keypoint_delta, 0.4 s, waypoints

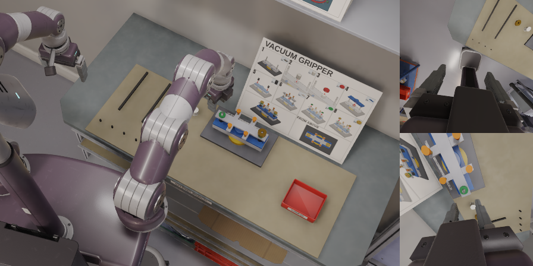R 101 1478 896, 0 100 0, -66 0 -75, 41. L -348 1257 858, 1 100 0, 97 -1 -25, 94. Base. Camera 1627, 3 88 47, 100 -3 0

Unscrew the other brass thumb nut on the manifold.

R587500449522500458481501540 L500500500501500500501500500 B500500500
